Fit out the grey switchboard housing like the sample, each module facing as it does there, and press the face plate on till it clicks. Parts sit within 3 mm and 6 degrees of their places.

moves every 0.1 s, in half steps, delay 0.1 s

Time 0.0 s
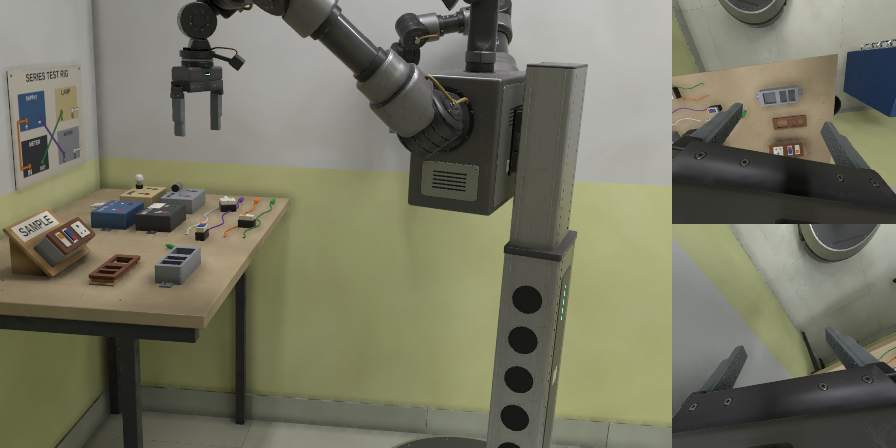C514 R551571798500600500456500410110e611487791 L431553626500600500456500410110e474479580

hold
B500500502
B500500508
B500500517
B500500526
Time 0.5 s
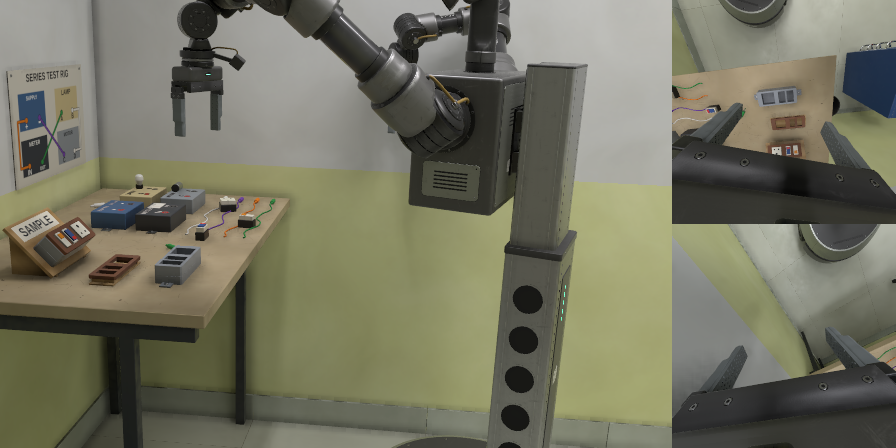C514 R548571798500600500457500410110e610487791 L432553624500600500457500410110e474479579

L500500496 B500500534
R496498498 B500500541
B500500547
B500500555
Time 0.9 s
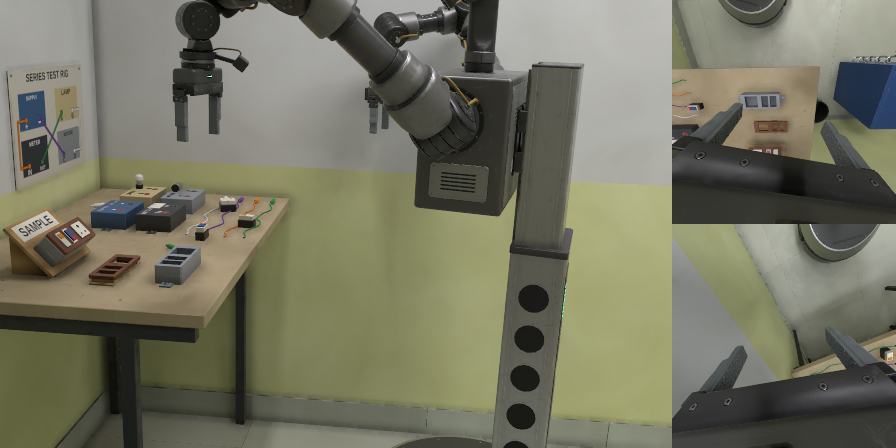C514 R532570792500600500467500405110e595487792 L435553606500600500467500406110e481479568

R499500497 L499500497 B500500561
B500500566
B500500570
L501500498 B500500574
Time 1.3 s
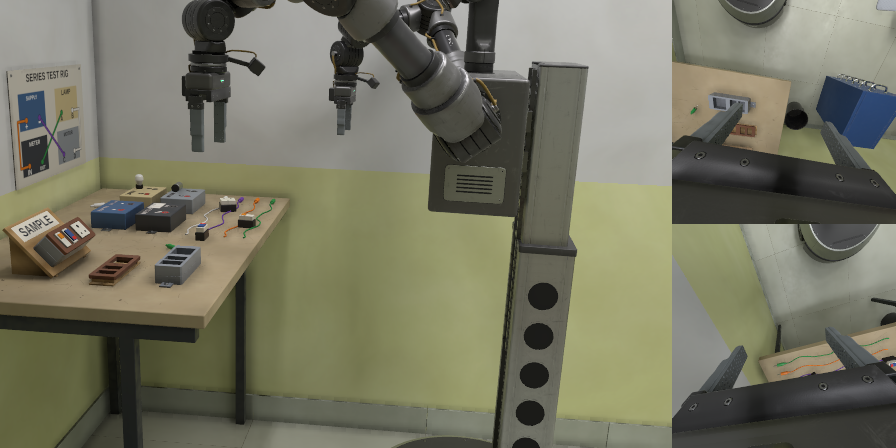C514 R505571779500600500486500401110e568487791 L446553578500600500486500401110e498479549

L503500499 B500500579
B500500580
B500500581
B500500581
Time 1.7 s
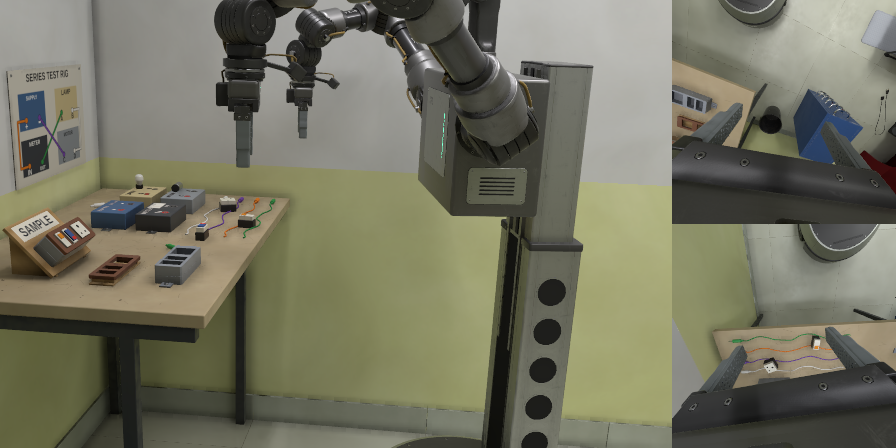C514 R476571755500600500510500400110e535487782 L466553546500600500510500400110e523479531

R500500500 B500500581
B500500580
B500500578
B500500575
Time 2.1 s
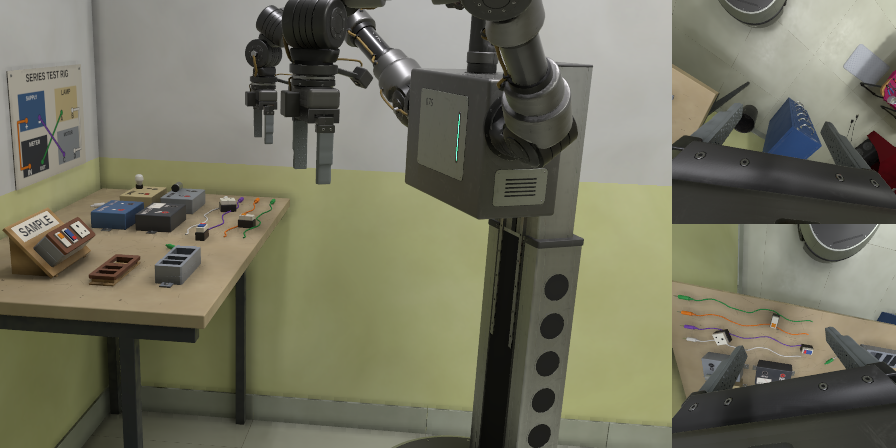C514 R453571724500600500534500406110e503487765 L495553519500600500534500406110e554479518

B500500571
B500500567
B500500562
R501500503 B500500556
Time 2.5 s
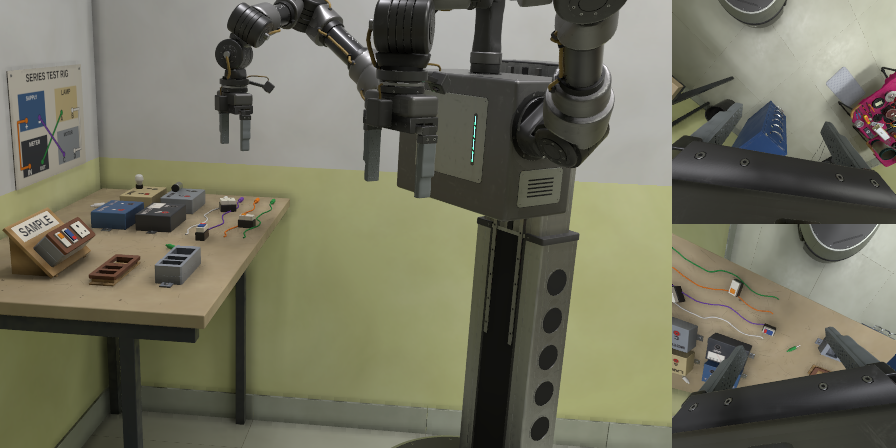C514 R439571693500600500553500415110e480487743 L525553502500600500553500415110e583479514

L499500502 B500500550
B500500542
B500500536
R501500503 L497498501 B500500528
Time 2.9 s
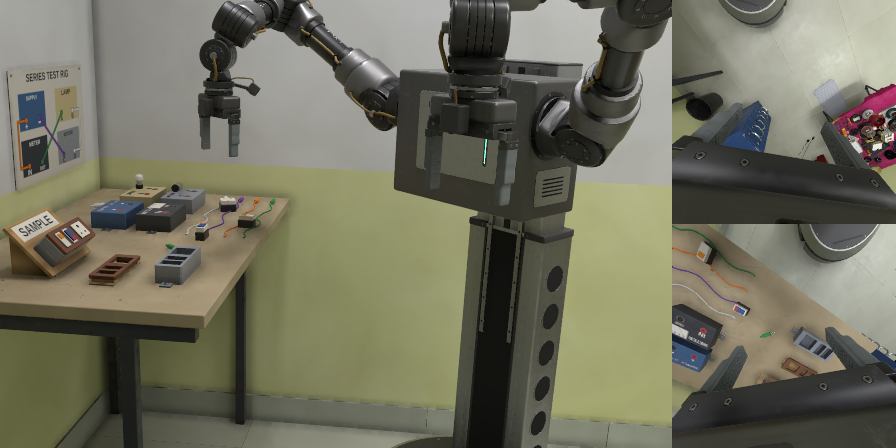C514 R434571671500600500565500424110e466487726 L546553494500600500565500424110e604479515

B500500519
B500500510
R498500504 L498500504
hold
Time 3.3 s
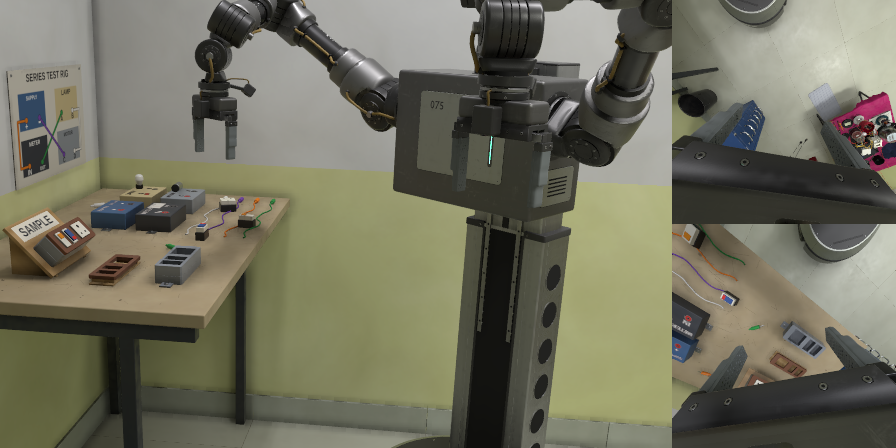C514 R433571664500600500569500427110e461487718 L554553492500600500569500427110e612479516

hold
hold
L501500498
hold
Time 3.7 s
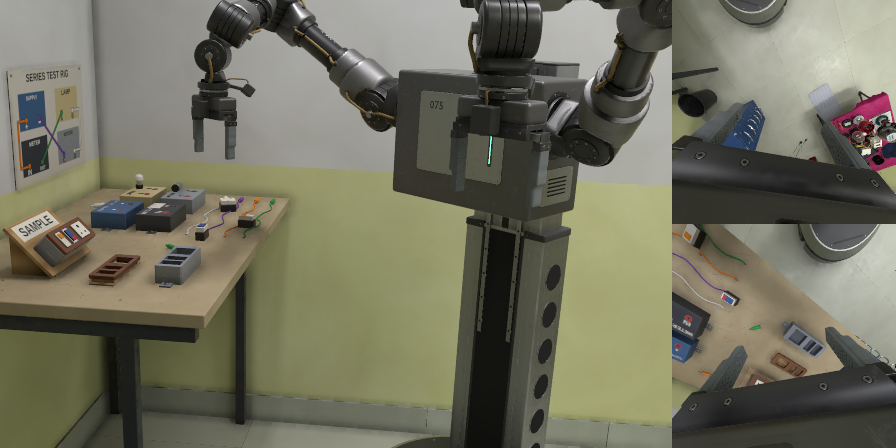C514 R433571664500600500569500427110e461487718 L553553493500600500569500427110e612479516

hold
hold
R499508522500486500460e508500514
R497518548500468500460e517502532
R495526577500450500460e522512555
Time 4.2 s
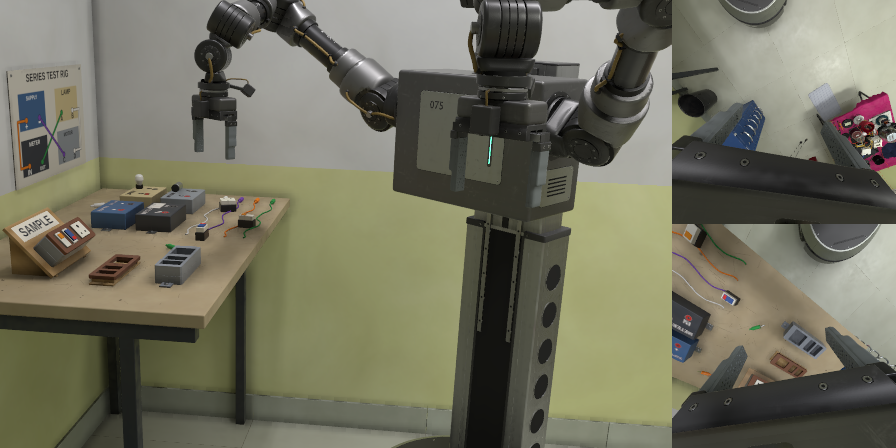C514 R433571666500600500571500429110e462487719 L553553492500600500569500427110e611479516

R495532593500440500460e528514561
R495536602500434500473e532520567
R493538605500430500500
R492538607502428501500
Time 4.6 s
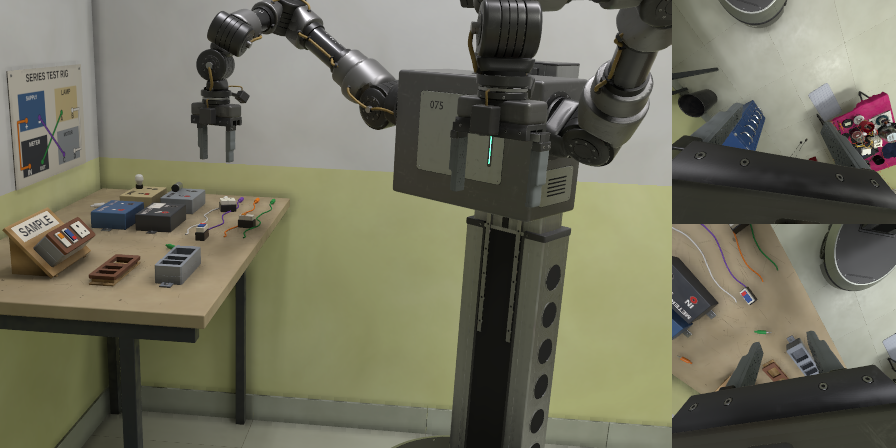C514 R432577683500600499592500461056e467490731 L553553493500600500569500427110e611479516

R492538607502430501500
R494538608502430501500
R493538605502430501500
R494538608502430501500e535504532
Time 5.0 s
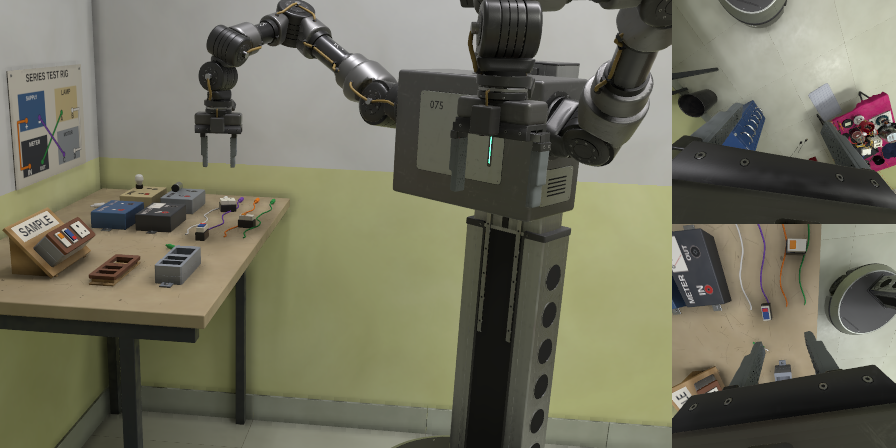C514 R430585704500600499600500510056e474497744 L553553493500600500569500427110e611479516

R494536608502430501500
R493536605502430501500
R492536607502430501500
R492538607502430501500
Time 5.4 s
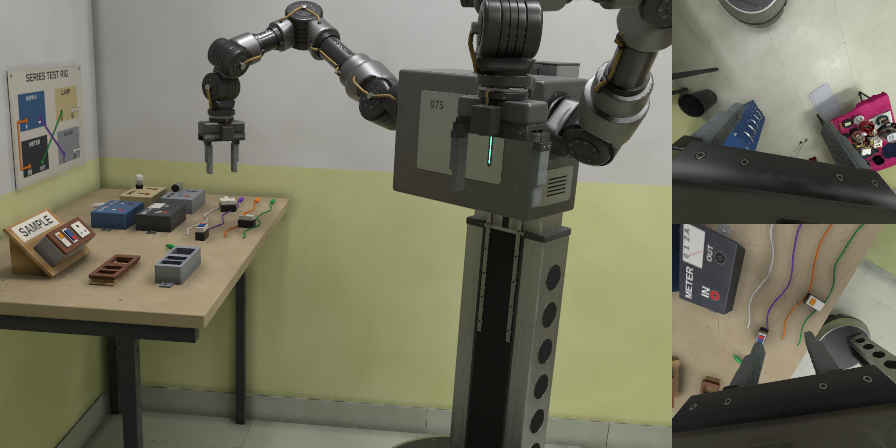C514 R429593725500600499583500555056e480498750 L553553493500600500569500427110e611479516

R492536607502430501500
R494536608502428501500
R492536607500428500500
R493538605500430500500
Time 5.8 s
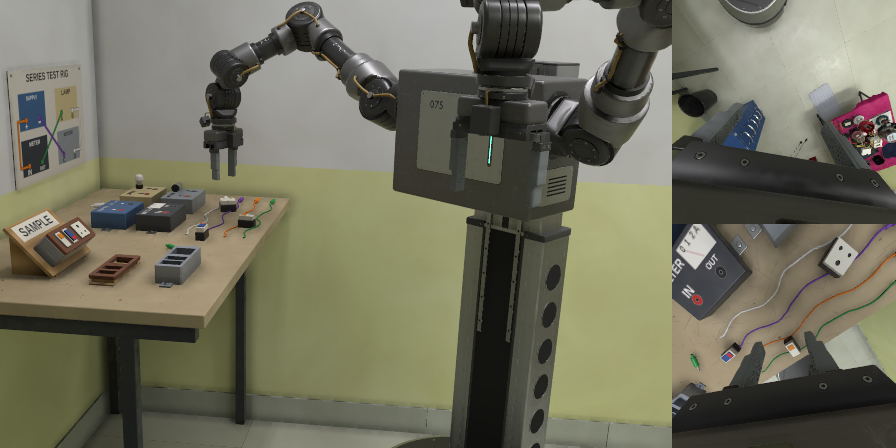C514 R427600747500600500547500588056e482499752 L553553493500600500569500427110e611479516

R493538605501430503500
R492540603501430503500
R493542596502434501500
R496544580500450500500
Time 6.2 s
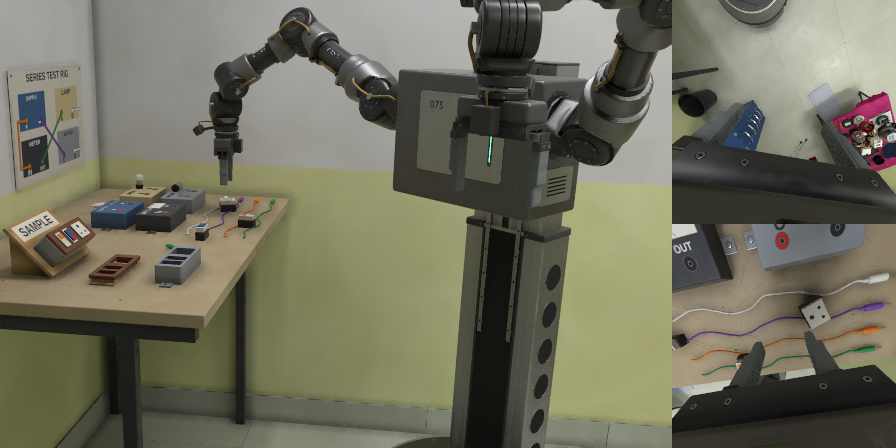C514 R426608768500600499501501600056e478503752 L553553493500600500569500427110e611479516

R496540557500468500500
R497526530502484501500
R499510511502494501500
hold
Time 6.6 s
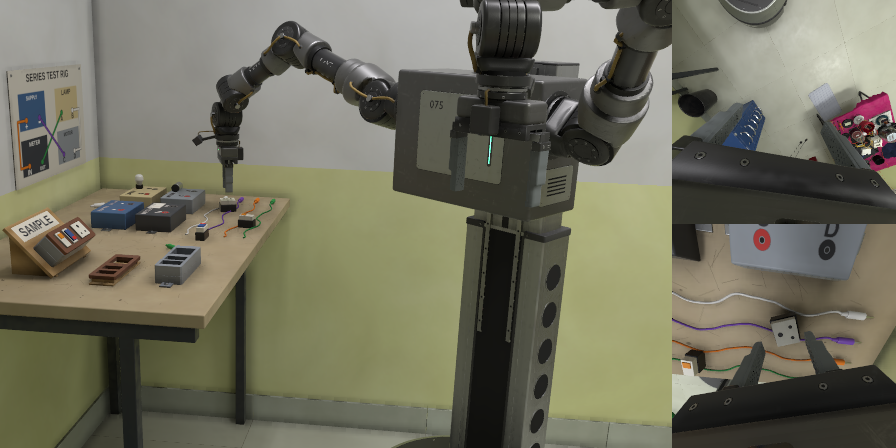C514 R425616780501600500475500597056e474511752 L553553493500600500569500427110e611479516

hold
hold
R499520502
R501540503
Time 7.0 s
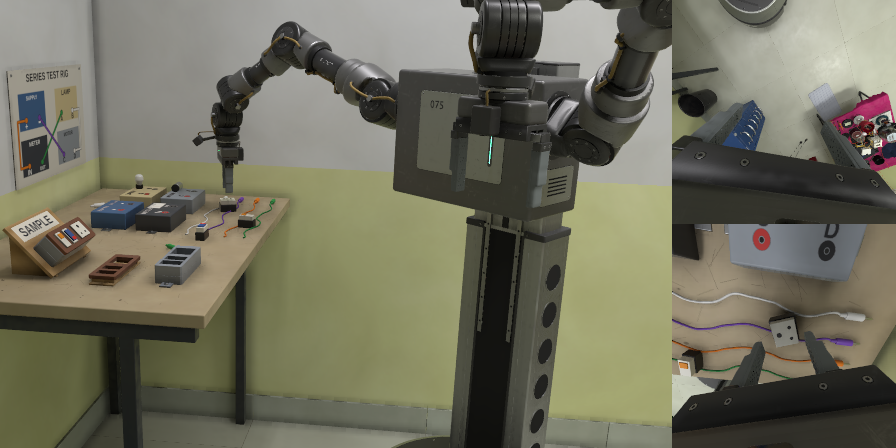C514 R425616780500600500474500597056e474511752 L553553493500600500569500427110e611479516

R502548501
R500538500499500502460
R500522500500500500460
R500508500500500500460
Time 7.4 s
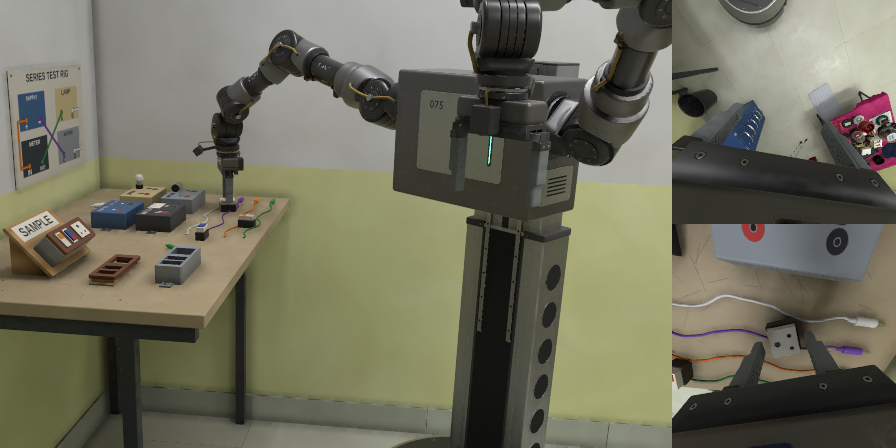C514 R425624781500600500474500597054e472516753 L553553493500600500569500427110e611479516

R501500498502500501461
R501496498
R500476500500500500500
R499448497500502500500
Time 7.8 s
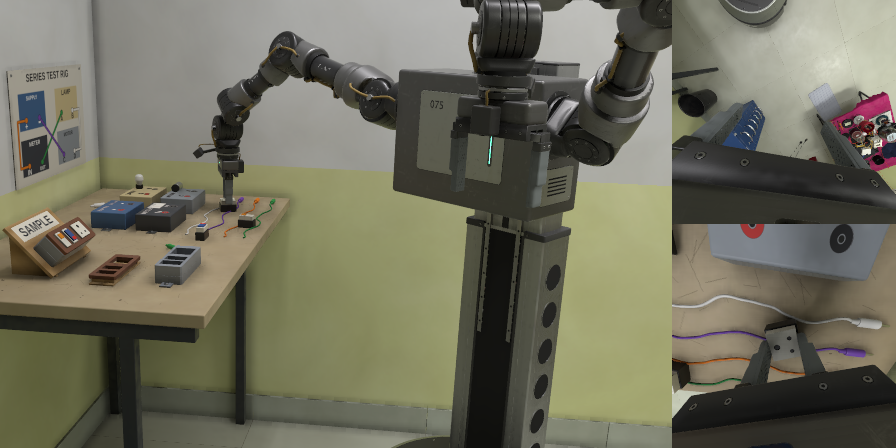C514 R425625780500600500474500597037e472517753 L553553493500600500569500427110e611479516

R500420484500514500500
R499408463500528500500
R499424431498538499500
R497452405498544499500
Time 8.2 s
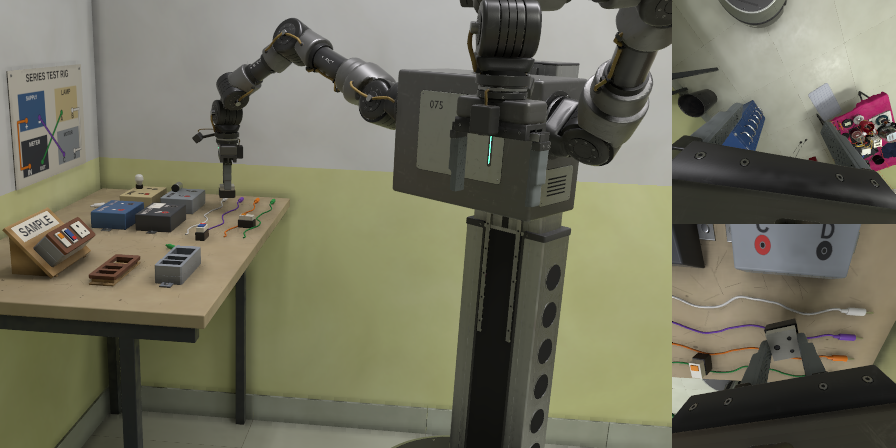C514 R425611777499600500483499599037e476507752 L553553493500600500569500427110e611479516

R494480390498546499500
R494494385500546500500
R494500381500546500500
R496498382500544500500
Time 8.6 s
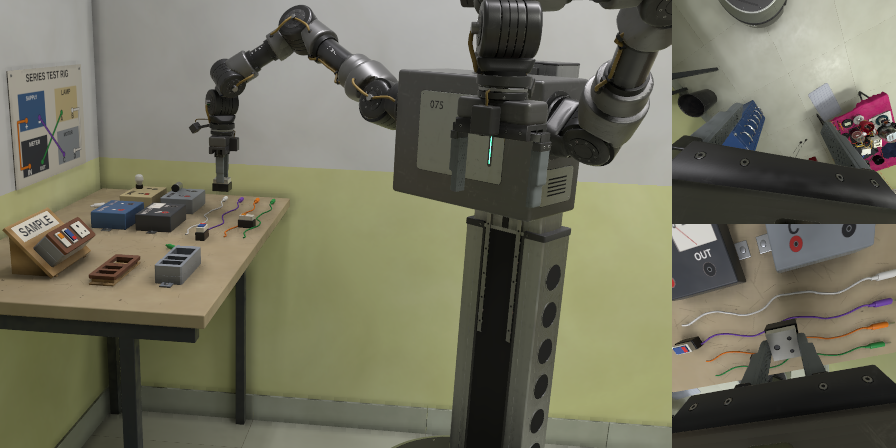C514 R424605757500600500515500599037e478501750 L553553493500600500569500427110e611479516

R496498382498544499500
R496500382498546499500
R495502383498546499500
R495502383500546500500
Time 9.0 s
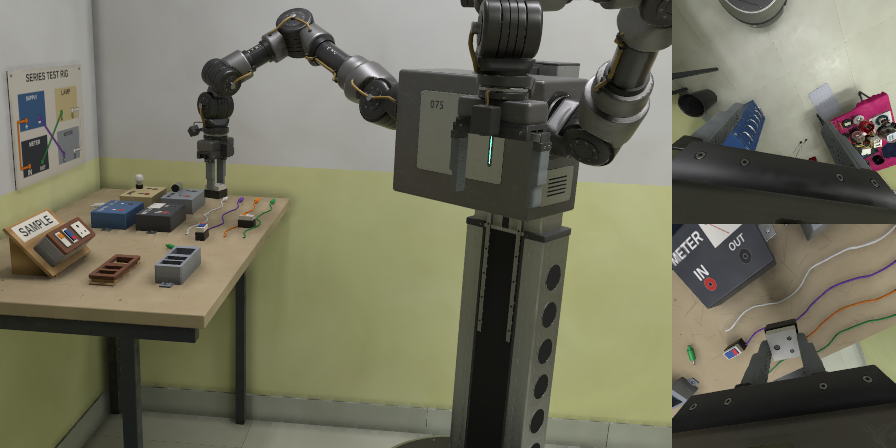C514 R423605733500600500544500590037e475503749 L553553493500600500569500427110e611479516

R493500383500546500500
R493500383500546500500
R495500388498544499500
R496498391497544501500e451512448
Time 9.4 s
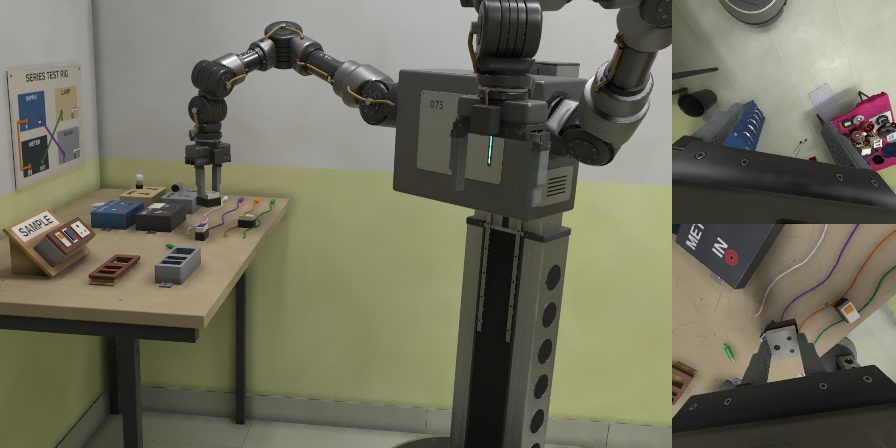C514 R422605710500600501570500571037e466512745 L553553493500600500569500427110e611479516

R494498390497542501500e452468421
R493496383499544502500
R493496378498544499500
R493498378497546501500
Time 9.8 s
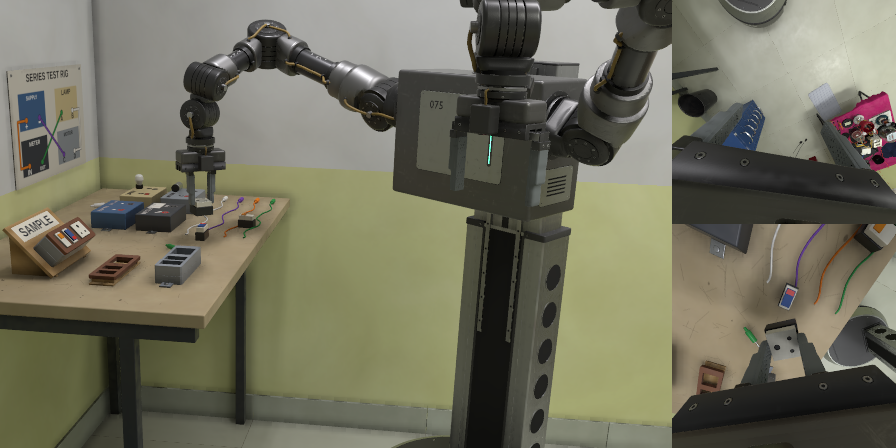C514 R421605688500600501588500547037e455509731 L553553493500600500569500427110e611479516

R493498378497546501500
R495498379497546501500
R494500381497544501500
R494506381497544501500
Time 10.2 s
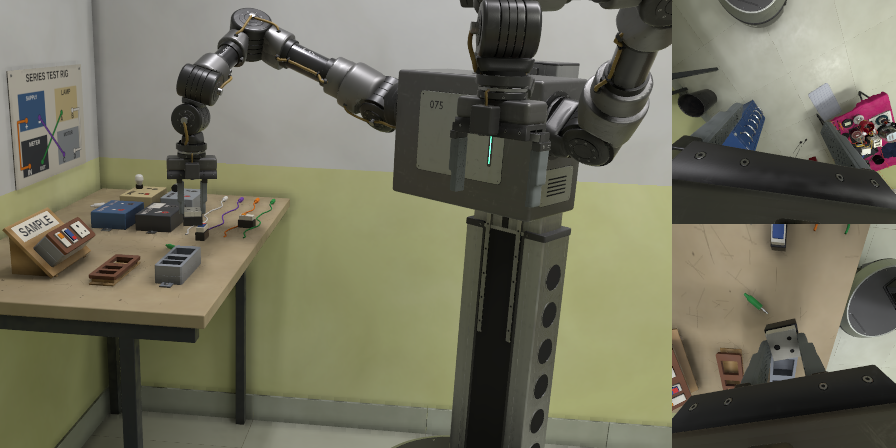C514 R420605664500600501599500516037e447504709 L553553493500600500569500427110e611479516

R494518401497536501500
R496532432498524499500
R497528464500512500500
hold
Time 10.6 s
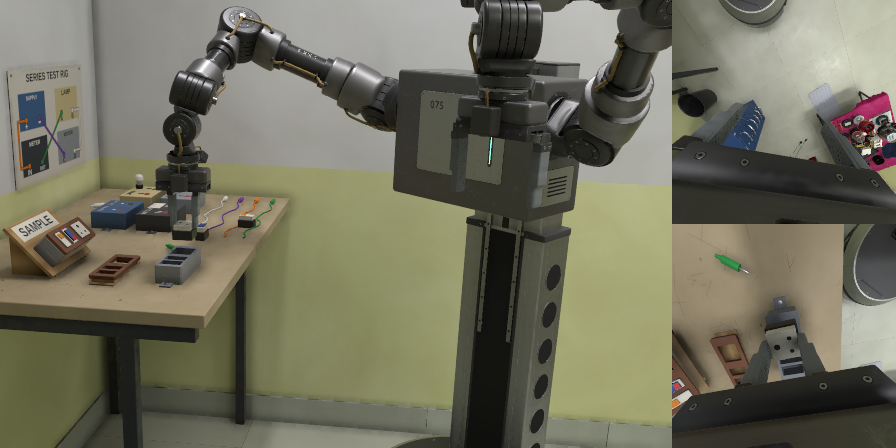C514 R419609645500600500600500491037e443505691 L553553492500600500569500427110e611479516

hold
hold
hold
R500500500
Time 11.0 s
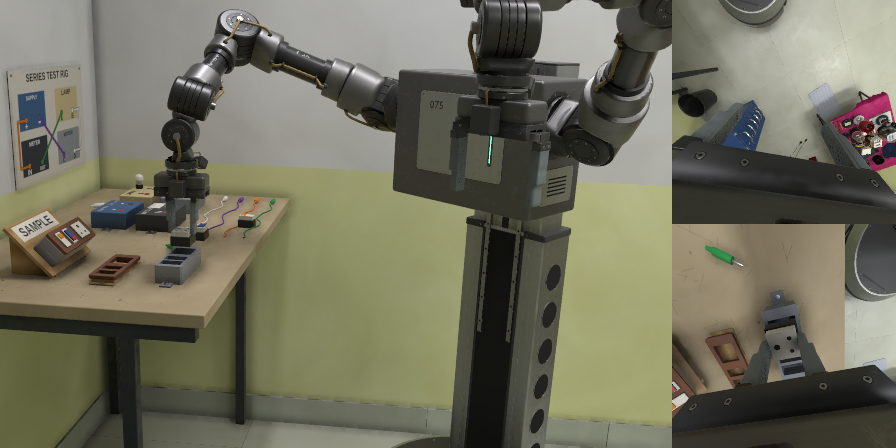C514 R419611643500600500599500490037e443506689 L553553493500600500569500427110e611479516

hold
R500508500
R501518498
R501524498
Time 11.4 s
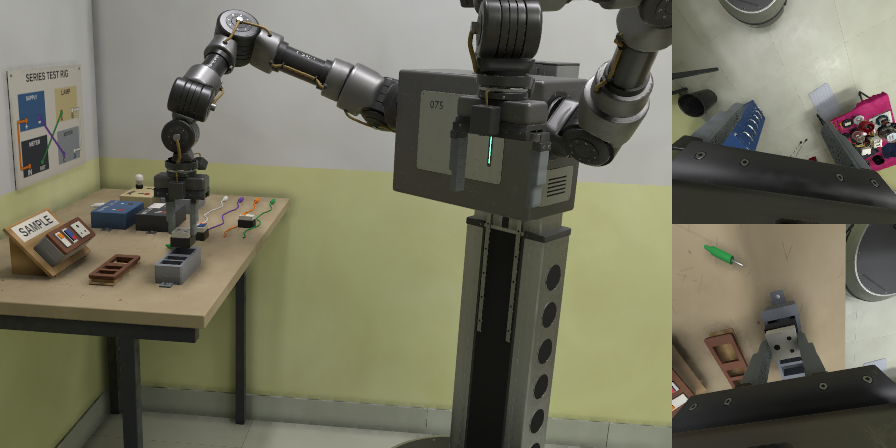C514 R419612643500600500599500490037e442506689 L553553493500600500569500427110e611479516

R499524497
R498526499
R500528500
R501526503
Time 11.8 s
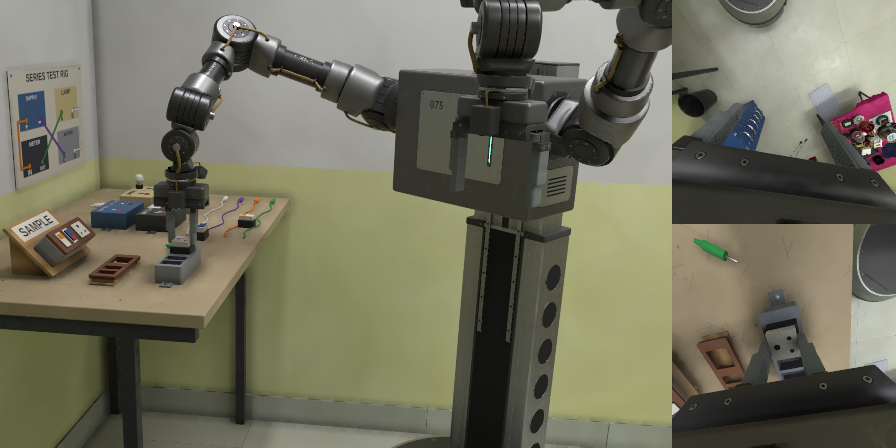C514 R419617642500600500599500490037e441509687 L553553493500600500569500427110e611479516

R498520504
R498512504
hold
hold
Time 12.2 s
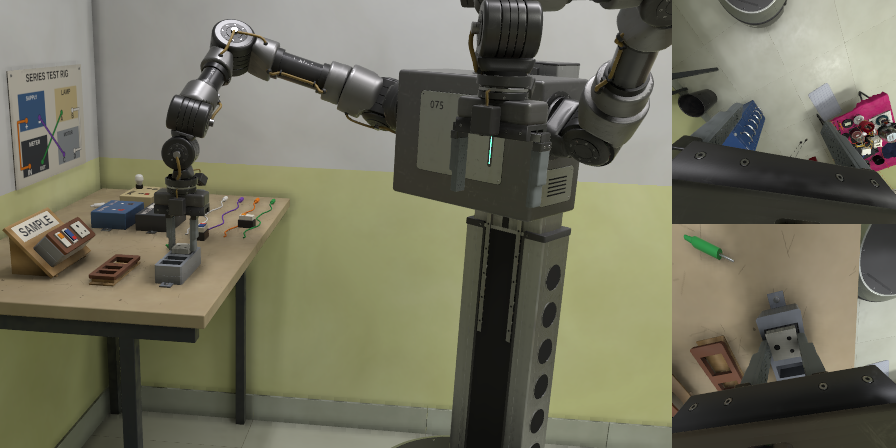C514 R419620643500600500599500490037e440512687 L553553493500600500569500427110e611479516

R499502502500500500500
hold
R499502502500500500519
hold
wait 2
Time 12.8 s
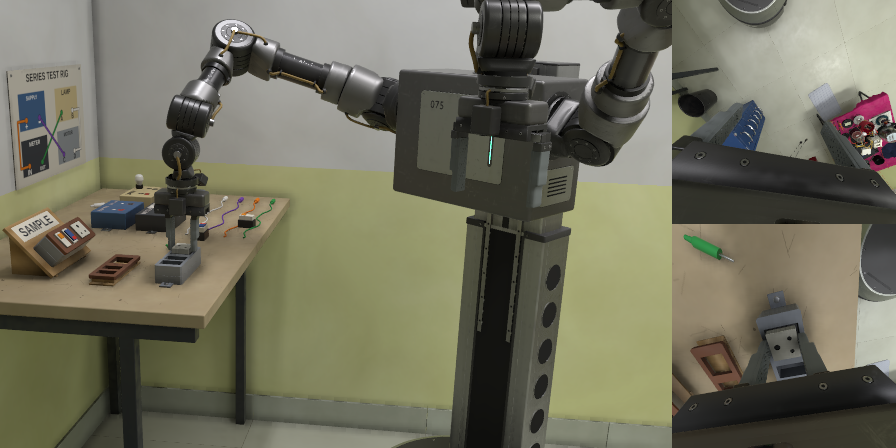C514 R419620643500600500599500490047e440512687 L553553493500600500569500427110e611479516

hold
hold
R502490501
R503470504
R505454521
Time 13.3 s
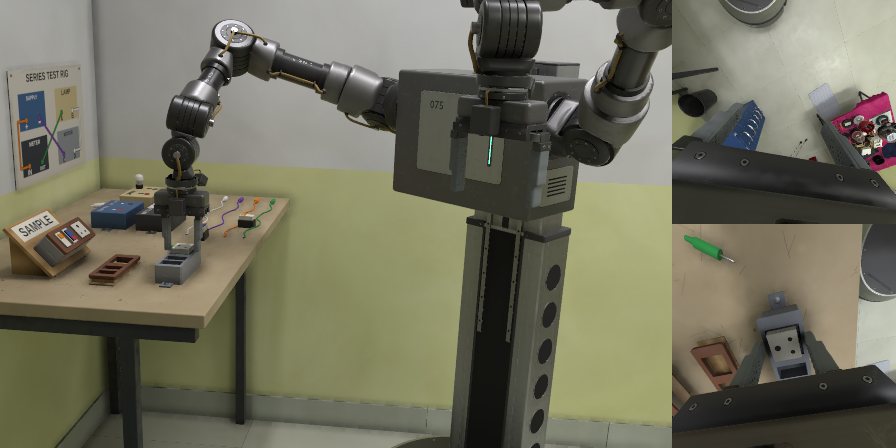C514 R419620643500600500599500490056e440512687 L553553493500600500569500427110e611479516

R514452553500502500500
R524464586500504500500
R528482604500504500500
R530494609500504500500
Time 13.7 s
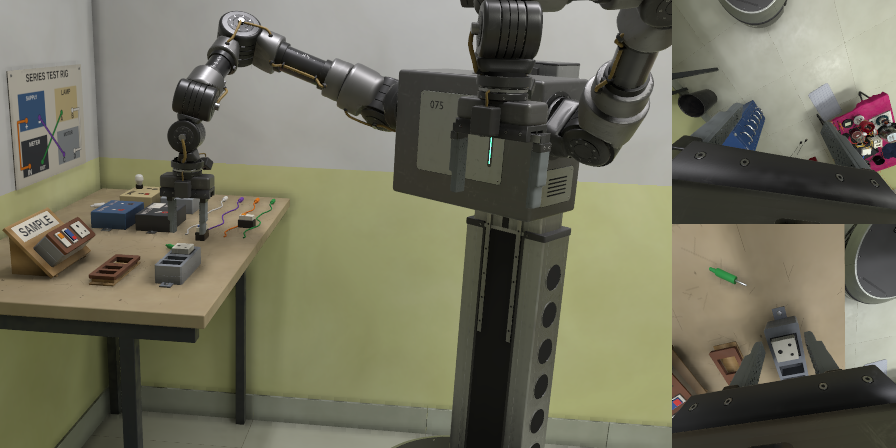C514 R421612652499600500599501489056e444507699 L553553492500600500569500427110e611479516

R531500610501504498500e533528620
R531500610501504498500
R531500610501504498500
R528500599502504501500
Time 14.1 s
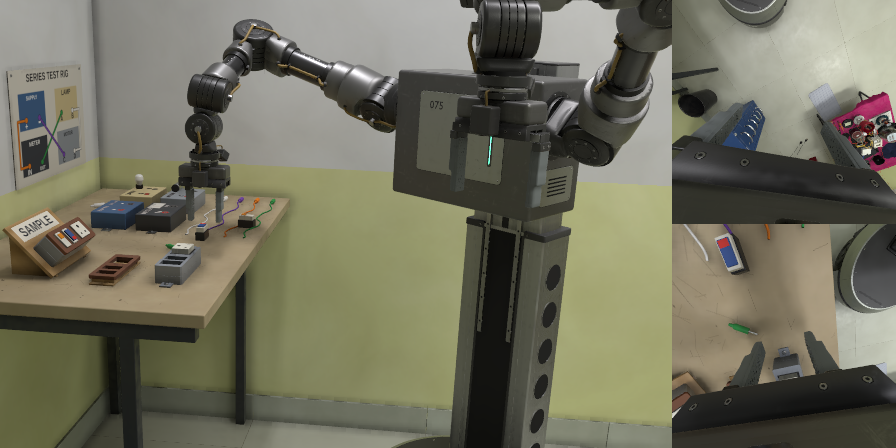C514 R427611674500600499599500486056e450512723 L553553493500600500569500427110e611479516

R521502570e536570581
R512502545e522564551
R509500534503502499500e518554535
R508498532e517538527
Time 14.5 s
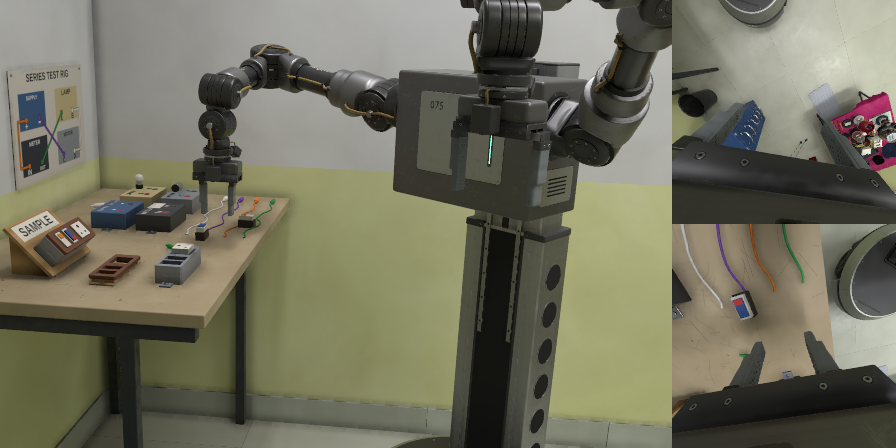C514 R431611689499600499599501484056e458525741 L553553493500600500569500427110e611479516

R511500531e519510524
R510500533e520478518
R512500545e531436519
R519500570501502498500e547398519
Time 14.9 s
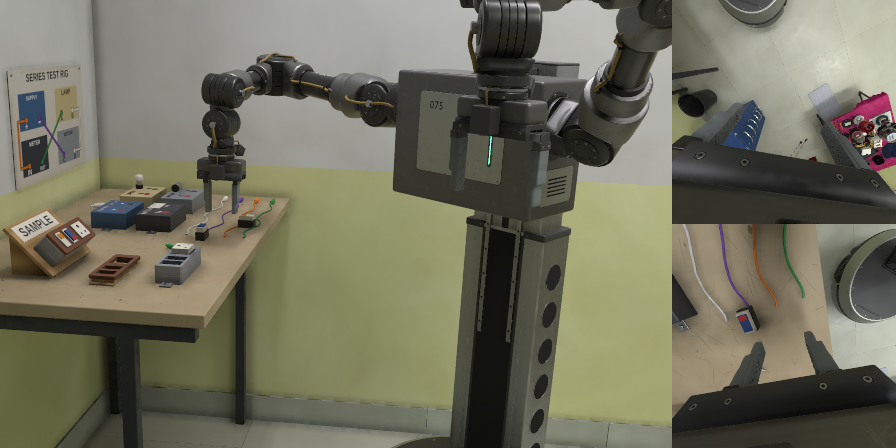C514 R433611695500600500599500484056e462529746 L553553493500600500569500427110e611479516

R527498592500504500500
R532498604500506500500
R532500608
R530504609500504500500
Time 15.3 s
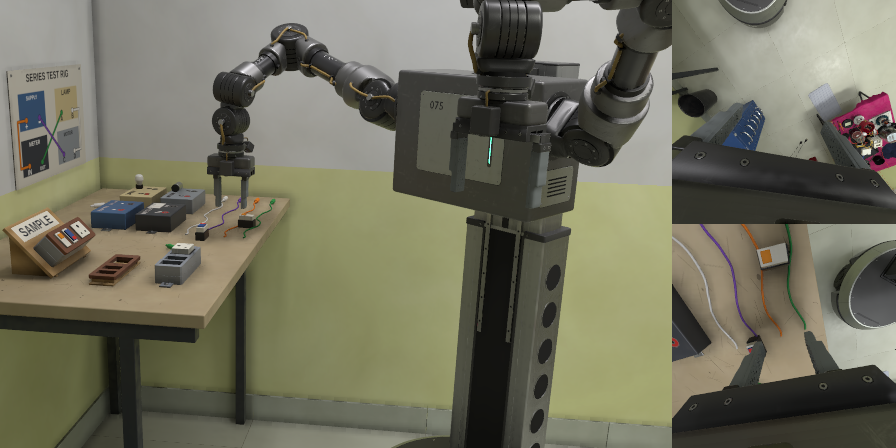C514 R438611712500600500598500481056e473510751 L553553492500600500569500427110e611479516

R527510601500504500500
R522522578
R517530552
R506522526
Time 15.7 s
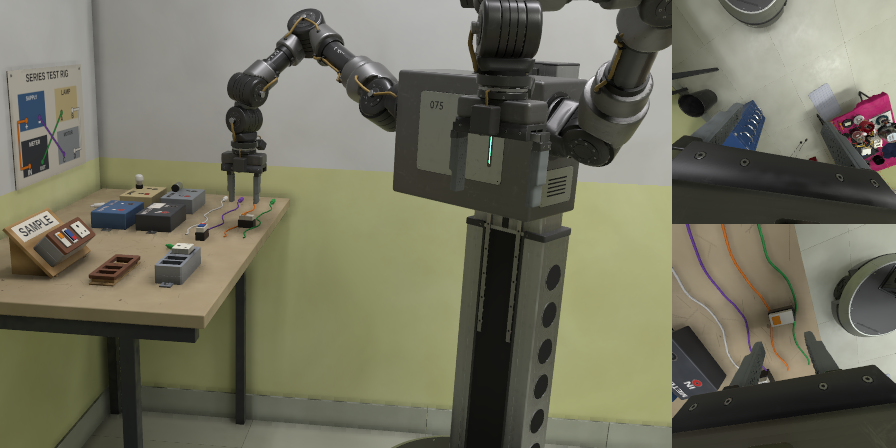C514 R443613731500600500598500479056e483503755 L553553493500600500569500427110e611479516

hold
hold
R503498499
hold
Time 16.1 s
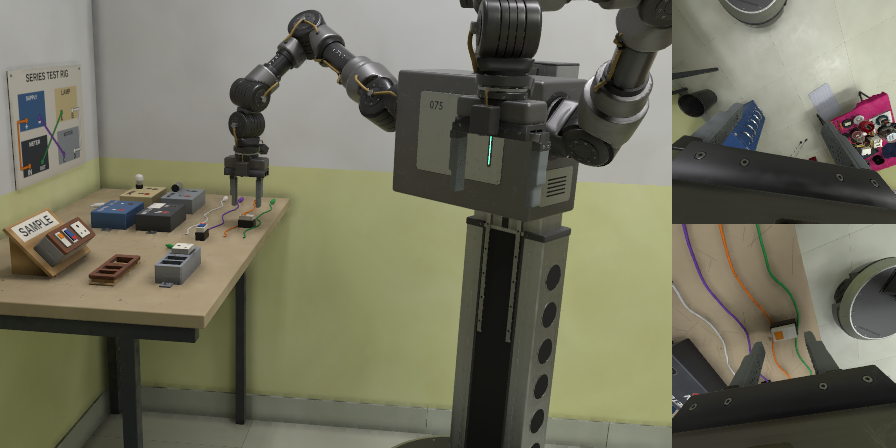C514 R444616735500600500598500479056e484503756 L553553493500600500569500427110e611479516

R502514501
R499534502
R499544502
R500542500
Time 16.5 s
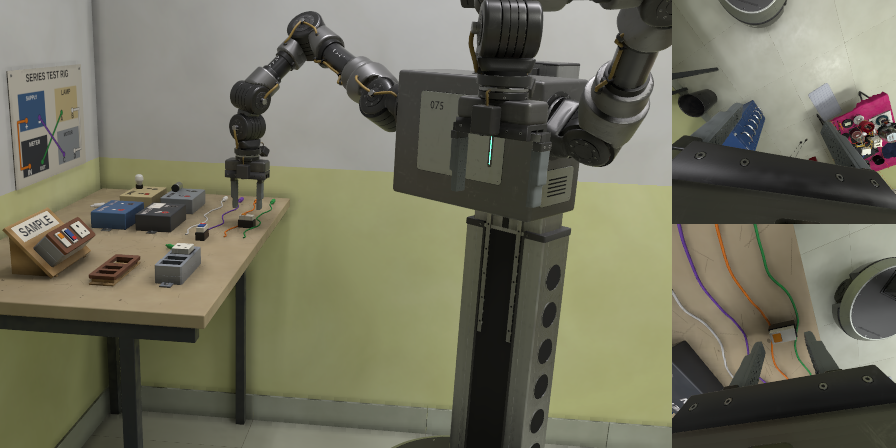C514 R444619735500600500598500479056e483505756 L553553493500600500569500427110e611479516

R502528501
hold
hold
R500498500500500500460
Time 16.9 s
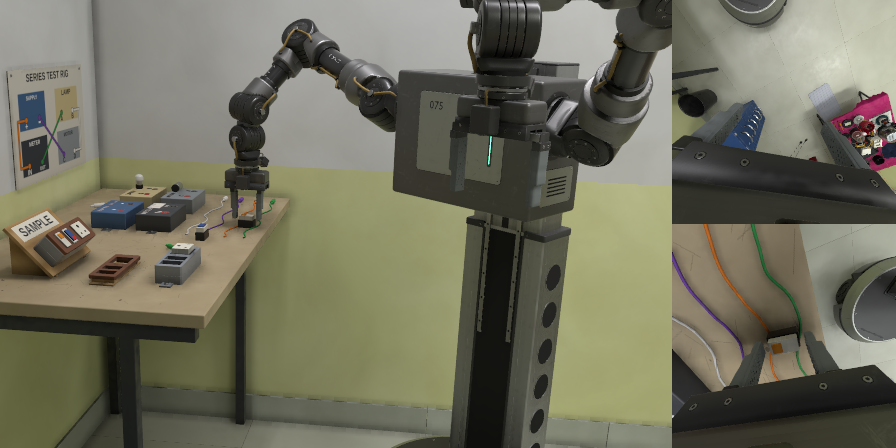C514 R444625735500600500598500479056e480509756 L553553493500600500569500427110e611479516

R500500500500500500460
R500500500500500500460
R500500500500500500460
R500500500500500500490
